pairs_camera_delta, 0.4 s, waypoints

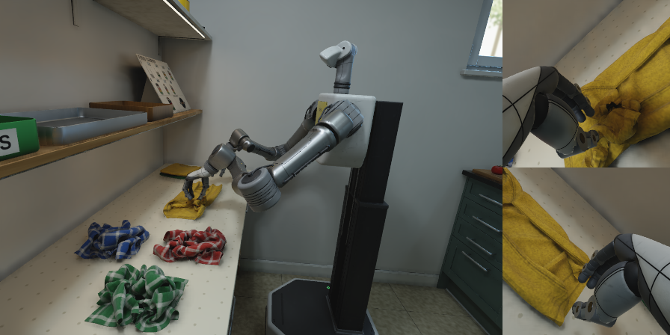R -185 35 1493, -10 96 26, -99 -6 -16, 28, tips 15 28 134, 25 73 135, 7 73 135, -11 73 132. L -236 125 1198, -11 96 27, 96 17 -21, 21, tips 16 -34 133, 24 -71 135, 7 -71 135, -11 -67 132. Base. Camera 1313, 7 -96 -26

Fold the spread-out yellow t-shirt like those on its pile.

R: position x=+0 y=+0 z=+0 grip=+1 thumb thumb_x=+0 thumb_y=+1 thumb_z=+0 index index_x=+0 index_y=+1 index_z=+0 middle middle_x=+0 middle_y=+0 middle_z=+0 ring ring_x=+0 ring_y=+0 ring_z=+0 | L: position x=+3 y=-26 z=-7 rotation rx=-0.1 ry=+0.0 rz=-0.1 grip=+9 thumb thumb_x=-1 thumb_y=+6 thumb_z=+1 index index_x=+1 index_y=-3 index_z=+0 middle middle_x=+0 middle_y=-2 middle_z=+0 ring ring_x=+0 ring_y=-7 ring_z=+0 | base forward=+0 left=+0 turn_left=+0.0
